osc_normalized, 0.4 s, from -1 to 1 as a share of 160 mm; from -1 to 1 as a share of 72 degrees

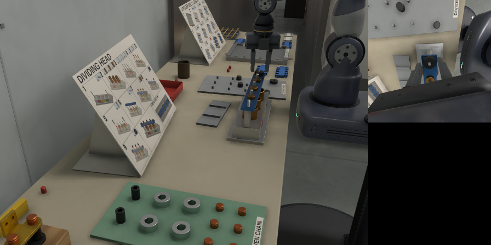R 320 7 139, 0 0 -100, -97 -24 0, 39. Base. Camera 229 1251 551, 25 -85 -46, -96 -28 -1

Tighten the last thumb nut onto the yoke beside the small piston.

[-0.042, -0.173, 0.080, 0.000, -0.002, 0.128, 0.29, 0.000, 0.000, 0.000]
